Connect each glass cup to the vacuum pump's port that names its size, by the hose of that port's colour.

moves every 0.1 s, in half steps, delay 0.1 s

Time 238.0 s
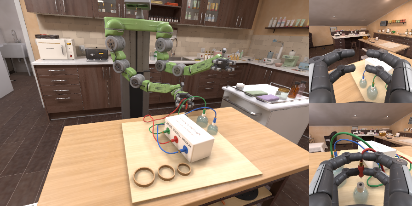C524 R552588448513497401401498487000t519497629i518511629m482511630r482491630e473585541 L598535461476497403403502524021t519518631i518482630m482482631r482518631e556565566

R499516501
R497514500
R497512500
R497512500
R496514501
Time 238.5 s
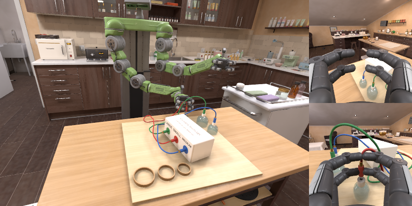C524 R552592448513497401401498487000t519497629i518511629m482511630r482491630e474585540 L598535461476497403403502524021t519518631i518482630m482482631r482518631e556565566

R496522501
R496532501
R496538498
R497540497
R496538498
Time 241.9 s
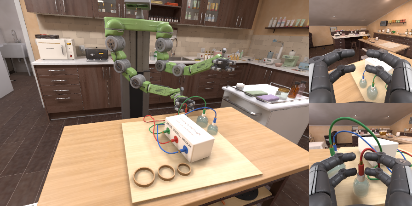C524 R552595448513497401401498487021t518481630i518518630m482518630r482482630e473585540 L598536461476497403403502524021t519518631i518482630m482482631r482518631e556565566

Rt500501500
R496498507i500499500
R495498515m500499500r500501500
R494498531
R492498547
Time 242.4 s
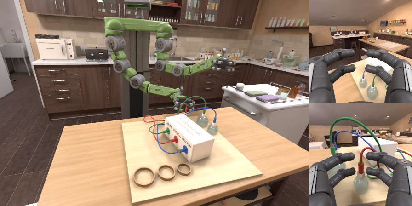C524 R551595451513497401401498487020t518482630i518518631m482519631r482481631e472587542 L598535461476497403403502524021t519518631i518482630m482482631r482518631e556565566

R490498559
R489494569
R486478566
R481458552
R475438535
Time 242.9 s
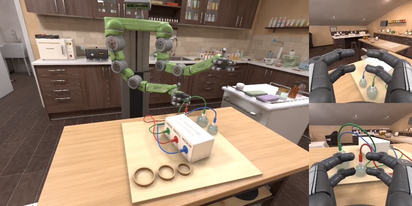C524 R549592466513497401401498487020t518482630i518518631m482518631r482482631e467590548 L598535461476497403403502524021t519518631i518482630m482482631r482518631e556565566

R470422518
R470414504
R472414494
R478428491
R485448493
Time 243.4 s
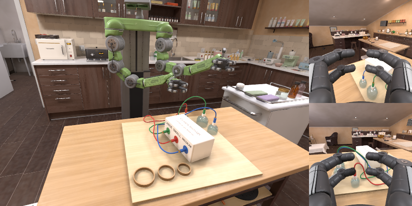C524 R542570468513497401401498487020t518482630i518518631m482518631r482482631e461588551 L598535461476497403403502524021t519518631i518482630m482482631r482518631e556565566

R490468496
R494486500
hold
hold
hold
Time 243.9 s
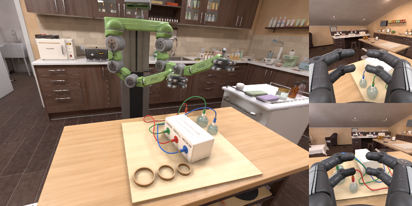C524 R541566467513497401401498487020t518482630i518518631m482518631r482482631e461588550 L598535461476497403403502524021t519518631i518482630m482482631r482518631e556565566

hold
hold
hold
hold
hold
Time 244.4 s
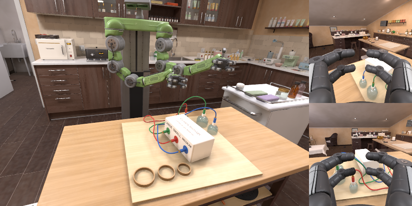C524 R541566467513497401401498487020t518482630i518518631m482518631r482482631e461588550 L598535461476497403403502524021t519518631i518482630m482482631r482518631e556565566

done
